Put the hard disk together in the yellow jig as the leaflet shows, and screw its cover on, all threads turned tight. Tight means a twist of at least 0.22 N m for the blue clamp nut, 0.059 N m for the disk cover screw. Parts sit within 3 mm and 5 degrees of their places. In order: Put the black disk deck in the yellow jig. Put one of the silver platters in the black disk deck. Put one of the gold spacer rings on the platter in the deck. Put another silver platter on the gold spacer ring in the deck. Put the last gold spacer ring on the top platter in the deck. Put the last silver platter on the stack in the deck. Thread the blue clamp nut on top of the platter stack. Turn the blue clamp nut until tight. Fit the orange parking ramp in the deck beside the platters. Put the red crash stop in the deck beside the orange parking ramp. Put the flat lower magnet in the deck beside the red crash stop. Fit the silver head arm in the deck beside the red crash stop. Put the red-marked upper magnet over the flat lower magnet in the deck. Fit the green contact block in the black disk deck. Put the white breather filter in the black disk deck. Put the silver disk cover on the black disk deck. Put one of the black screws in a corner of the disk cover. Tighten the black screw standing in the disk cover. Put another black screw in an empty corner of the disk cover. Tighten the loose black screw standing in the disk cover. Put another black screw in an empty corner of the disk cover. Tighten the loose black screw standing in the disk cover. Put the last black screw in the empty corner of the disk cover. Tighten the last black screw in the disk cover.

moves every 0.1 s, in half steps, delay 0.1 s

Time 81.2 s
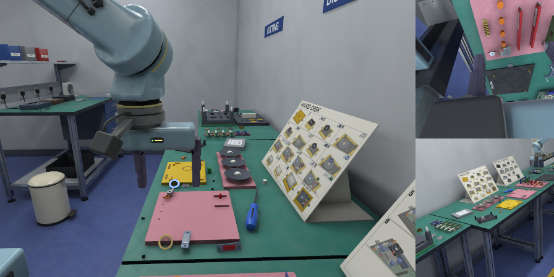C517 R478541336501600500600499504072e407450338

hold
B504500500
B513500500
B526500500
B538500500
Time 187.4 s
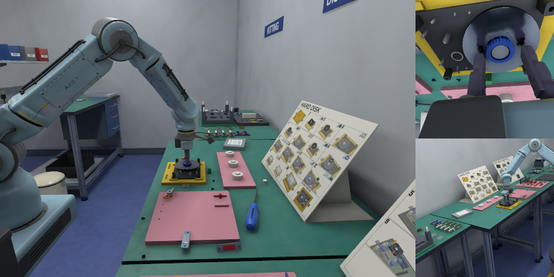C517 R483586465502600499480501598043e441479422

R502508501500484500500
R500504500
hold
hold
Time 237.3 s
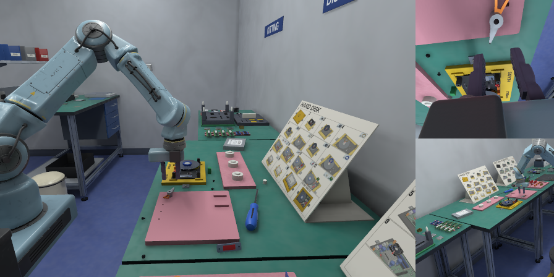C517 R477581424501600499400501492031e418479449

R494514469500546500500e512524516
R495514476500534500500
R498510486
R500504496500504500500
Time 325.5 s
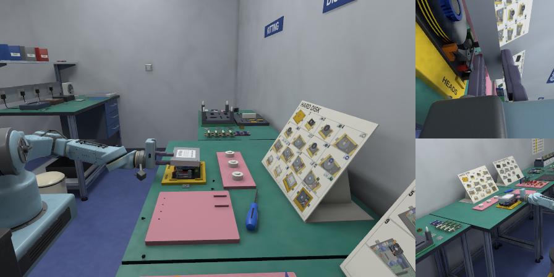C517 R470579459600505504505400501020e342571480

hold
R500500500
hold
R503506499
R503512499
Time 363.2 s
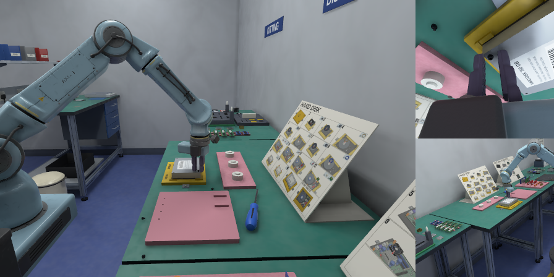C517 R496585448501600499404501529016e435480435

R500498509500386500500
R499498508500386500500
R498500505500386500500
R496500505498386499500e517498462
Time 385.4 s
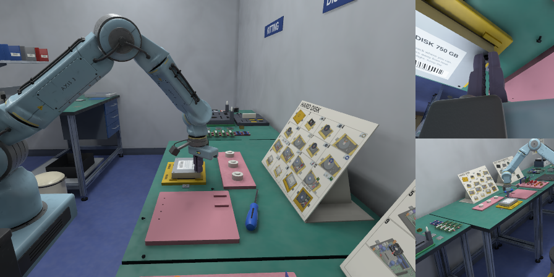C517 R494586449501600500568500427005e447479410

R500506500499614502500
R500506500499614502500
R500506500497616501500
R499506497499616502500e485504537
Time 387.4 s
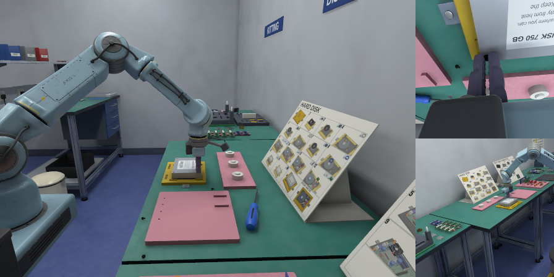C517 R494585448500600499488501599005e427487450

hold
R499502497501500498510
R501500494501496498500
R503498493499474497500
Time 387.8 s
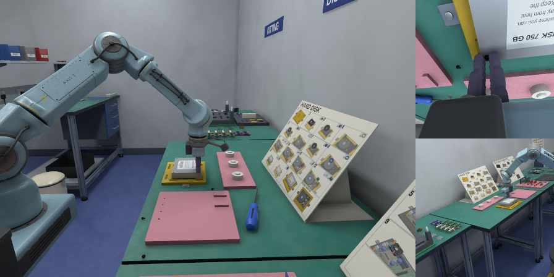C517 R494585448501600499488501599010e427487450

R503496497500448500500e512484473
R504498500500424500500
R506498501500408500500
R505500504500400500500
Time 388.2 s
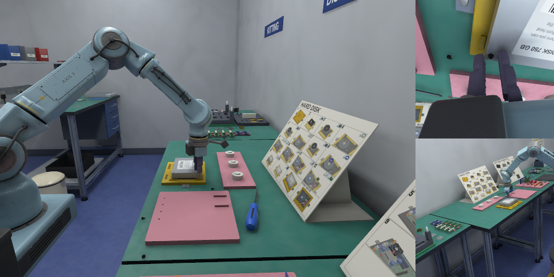C517 R495584447501600499447501585016e429484445

R504500506500400500500
R504498506500400500500e520486461
R503498508500400500500
R504498506500400500500
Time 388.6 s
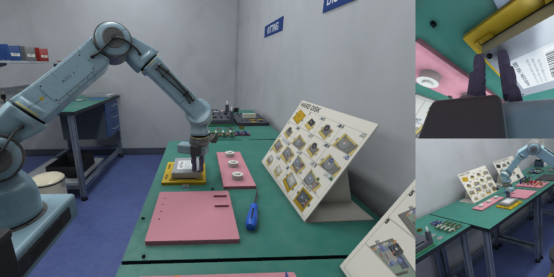C517 R496585448501600499403502526016e433481437

R499500506500402500500
R498500505500412500500
R498500505500428500500
R498502504500450500500
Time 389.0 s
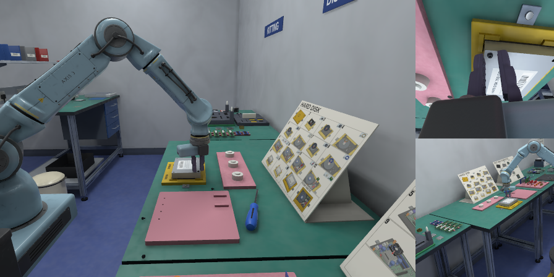C517 R496585449501600500409501458016e437479430

R498502499500468500500
R498502499500484500500
hold
hold
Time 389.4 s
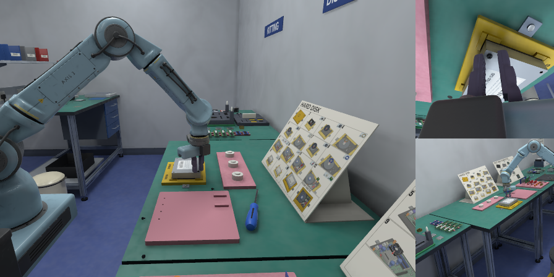C517 R495585449501600500420501439016e438479428

R498502499
R496504498499502502495
hold
R498502499500500500487
hold
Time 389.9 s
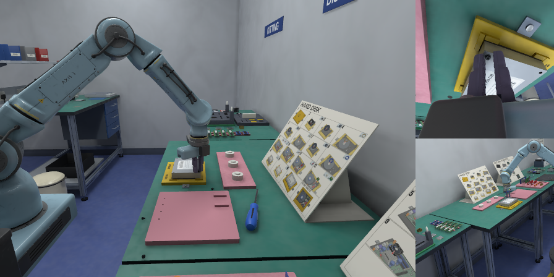C517 R495585449501600499420500440011e438479428

R498500499
hold
hold
hold
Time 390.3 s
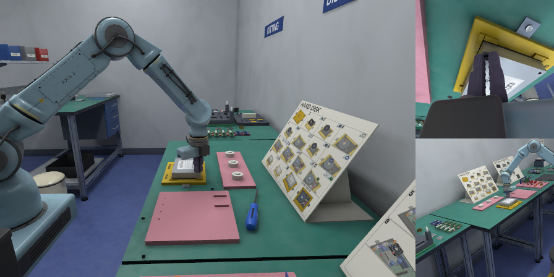C517 R495586449501600500420501440005e438479428

R500500500500502500500
R500500500500516500500
R501502498500532500500e498502504
R499502497500546500500
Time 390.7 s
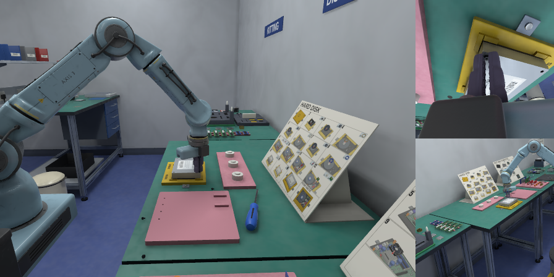C517 R495586449501600500415501447005e438479428

R499502497500556500500
R499502497499558502500
R499502497499560502500
R499502497500562500500
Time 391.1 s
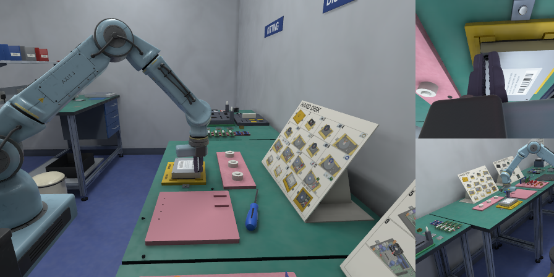C517 R495585449501600500401501485005e436479431

R499502497500560500500
R499504497500554500500
R498504499499546502500
R498504499499532502500
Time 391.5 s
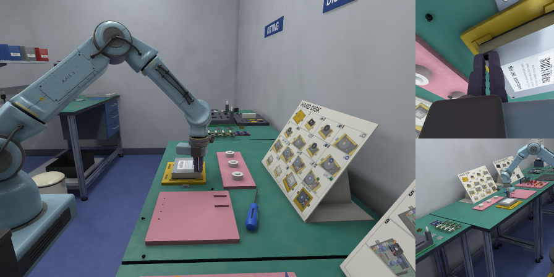C517 R495585448501600500404501526005e434481436

R498504499500520500500
hold
R498504499500504500500
hold
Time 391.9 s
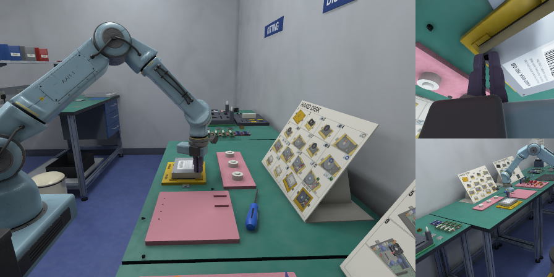C517 R495585448501600500408501538005e433481438

hold
R503502499499500502510
R503502497499500502508
R505502498
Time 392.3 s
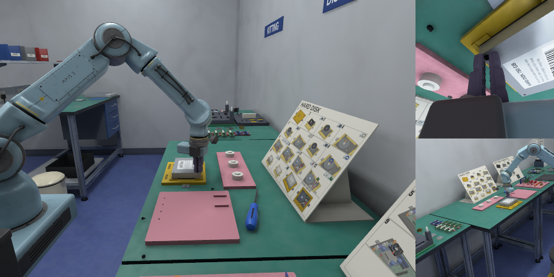C517 R495585448501600499408501539009e433481438

hold
hold
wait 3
R500490500
R501478498500496500508
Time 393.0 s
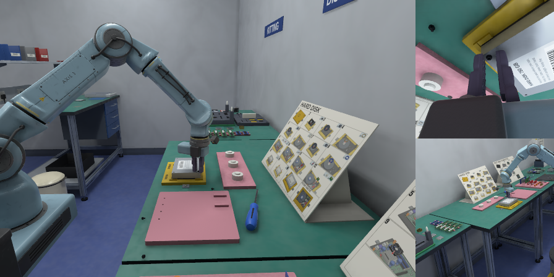C517 R496585448500600499408501539014e433482438

R503476497501484498500e498484484
R506484496500470500500e505488478
R509490495500454500500e511492474
R509494495500440500500
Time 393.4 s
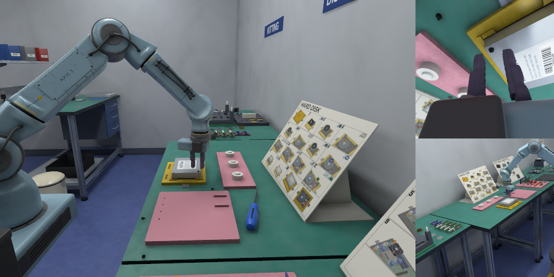C517 R496581447501600499403501524022e433479435

R509494495500432500500
R509496495500430500500
R509496495500430500500
R509496495500430500500
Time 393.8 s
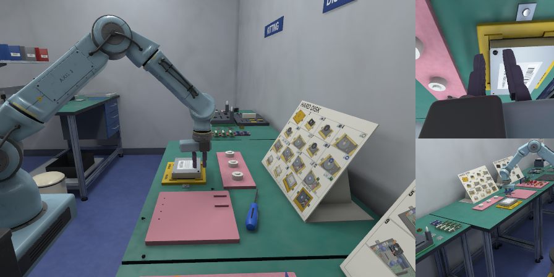C517 R498580446501600499404501473022e436478429

R507496494500432500500
R507496494500432500500
R509496495500430500500
R509498495500430500500
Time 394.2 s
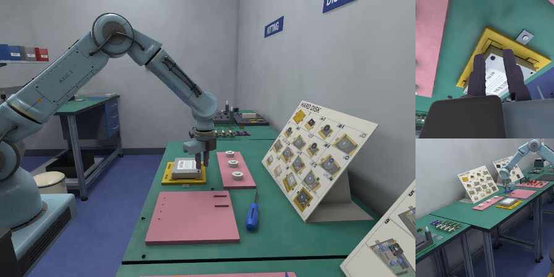C517 R500579445501600499430500428022e439477424

R509500495500430500500e517502466
R509502495500430500500
R510502493500432500500
R509502495501432498500
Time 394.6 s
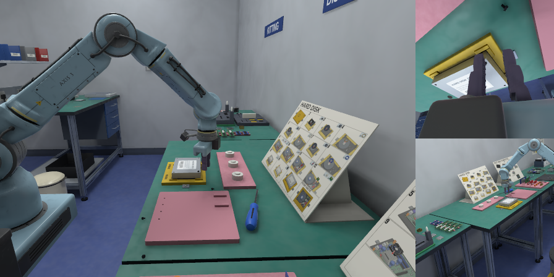C517 R502579444500600499476499403022e443478417

R509502495501432498500
R509504495500432500500
R511504496500430500500
R509504495500430500500
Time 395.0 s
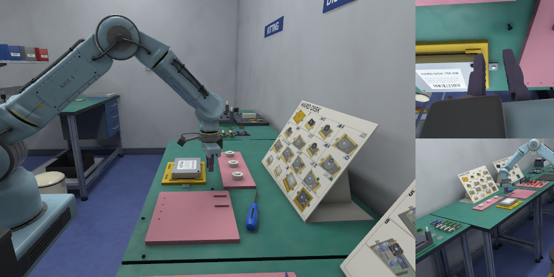C517 R504580443501600500528499404022e446479412

R509504495500434500500
R509508495500438500500
R514522493500452500500
R515534491501468498500
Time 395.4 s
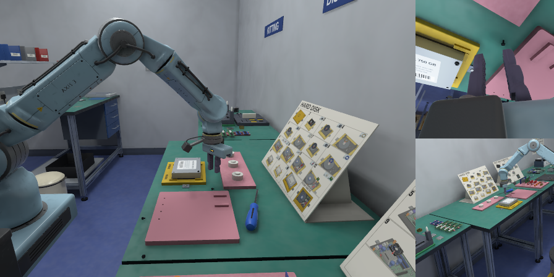C517 R506582442500600500569500428022e449481408

R516540489501484498500
R513536490500496500500
R509524495
hold
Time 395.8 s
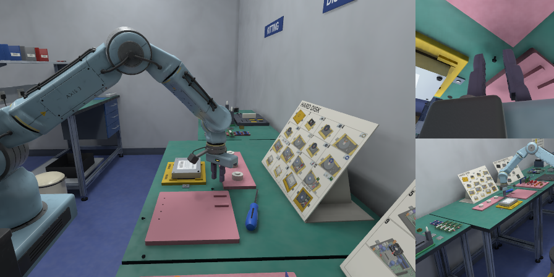C517 R509590440500600499577499436022e454487406

R500500500
hold
R499500497500502500492
R493502490500516500500e497494492
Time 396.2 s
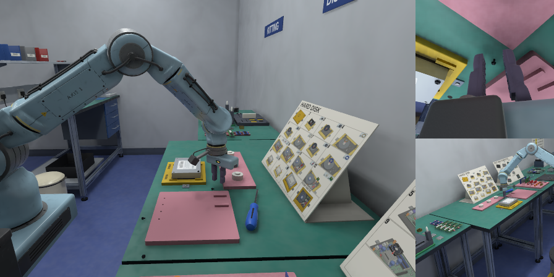C517 R509590440501600500577499436022e455488407

R487504481500532500500
R480506476499540502500
R478508477499542502500
R484516482500532500500
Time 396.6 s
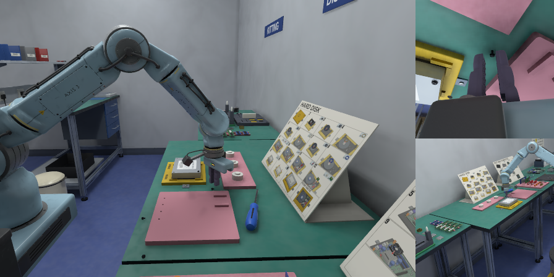C517 R506591435500600499559499419014e453486406

R492520488500518500500
R497520497
R498514499
R500508500
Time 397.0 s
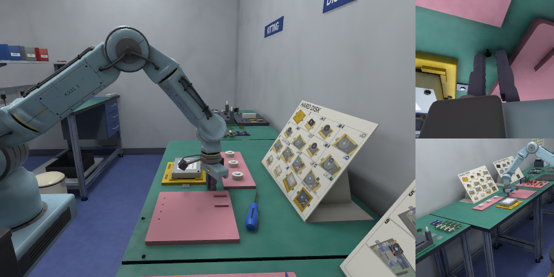C517 R504595433500600499549499413014e453486406

hold
hold
R501502498500500500496
R502500496500500500486
hold
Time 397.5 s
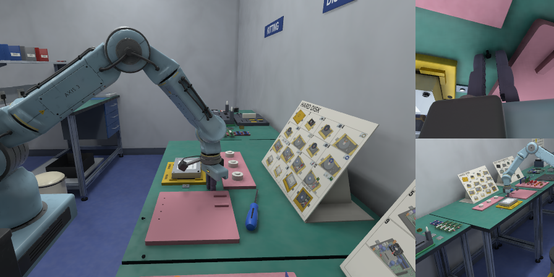C517 R504595433500600499549499413014e453486406

hold
hold
hold
hold
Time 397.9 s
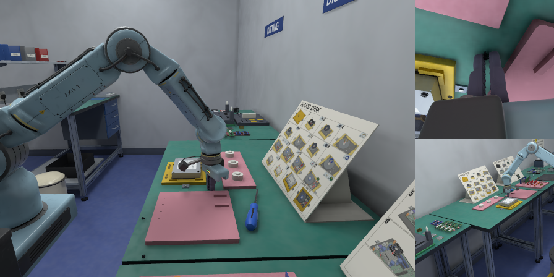C517 R505595433500600499549499413006e453486406

R500484500
R499468502
R494456504
R486454507496496498500
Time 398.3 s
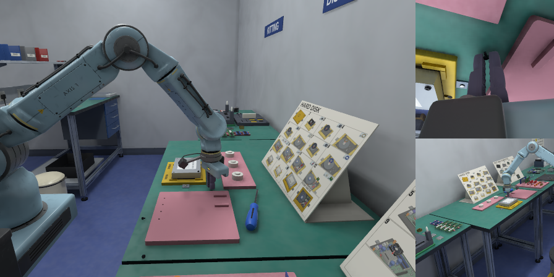C517 R504592433500600499549499413006e452484406

R479452508488488497500
R474456510480478495500
R468470512470464493500
R466482511461456494500
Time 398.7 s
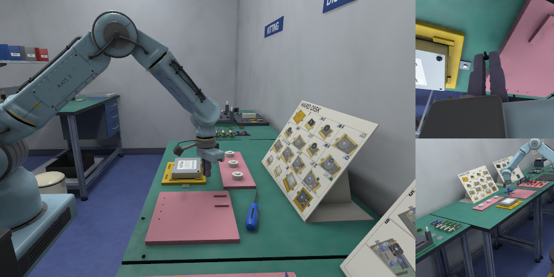C517 R500582435503600492557492418006e445477409

R466486511456452496500
R466486511452452498500e465498563
R466488511451454502500e470504563
R468490512451454507500
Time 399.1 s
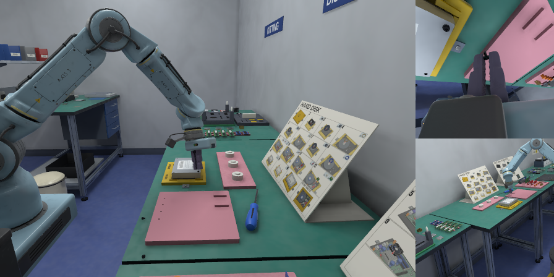C517 R493578437514592464579468448006e436474423

R466494511449458510500
R465498510446460513500
R466502513445462515500
R466506513446464518500
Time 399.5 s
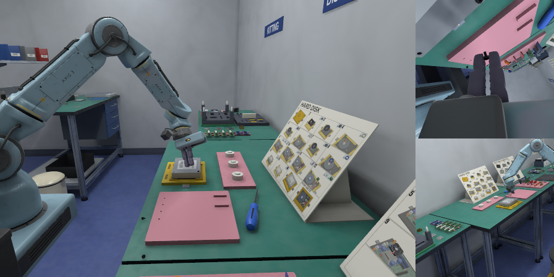C517 R486576440524575438592463490006e430478437

R466508513446468522500
R465508515446472524500
R467510516448478523500
R467514514453484521500
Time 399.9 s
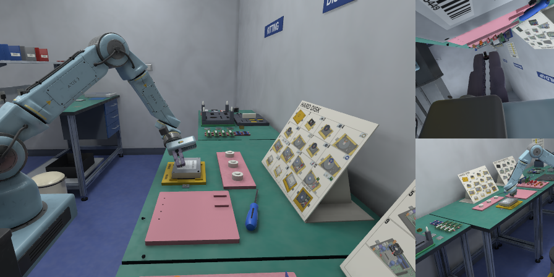C517 R478577443532550419595481526006e424486452

R474520510469490515500
R481524509483494508500
R489516504492498503500
R497506503
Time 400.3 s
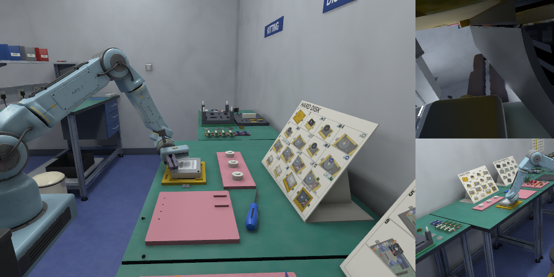C517 R472581445535532412593499536006e420496462

hold
hold
R500502504
R501504507503498499500
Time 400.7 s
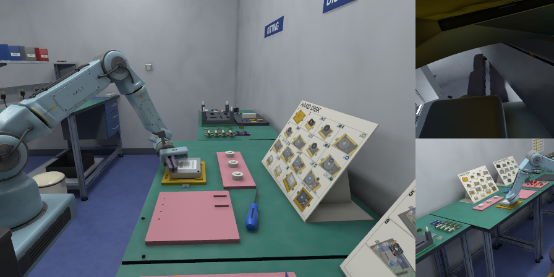C517 R472582446535531412593500536006e420497463

hold
R500500500500500500500
R500500500
hold
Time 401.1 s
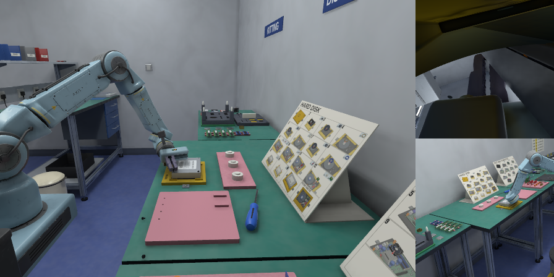C517 R472582447535532412593499537006e420497463

hold
R500504500
R500506500e508504497
R500508500
R500500500
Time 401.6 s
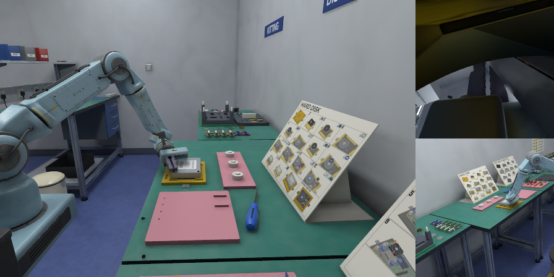C517 R472583447535531412593499537006e421498463

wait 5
R500502500
hold
hold
R498502499
hold
R499502497
R501502498
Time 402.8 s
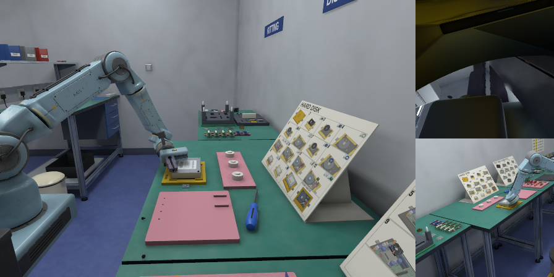C517 R472583447535532412593499537006e421497463

R503502499
hold
R502502501
R499502502
hold
hold
R500504500
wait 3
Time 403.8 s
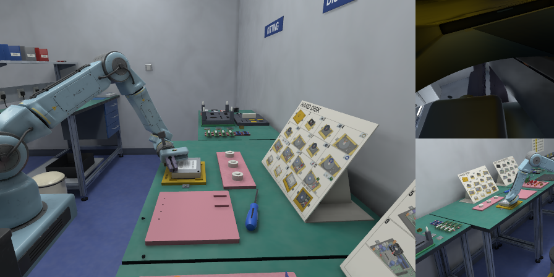C517 R472583447535532412593499537006e421498463

hold
R500502500
R500500500
hold
R501502498
R499502497
R498502499
R497502501
hold
R500502504
hold
R502502501
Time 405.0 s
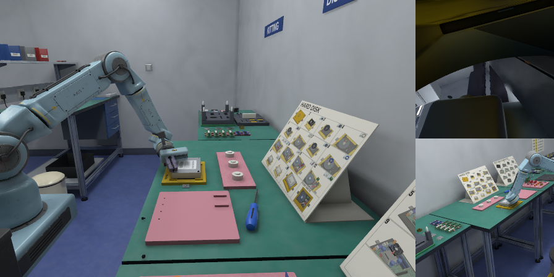C517 R472583447535532412593499537006e421498463

R504502500
hold
R503502497
R501502494
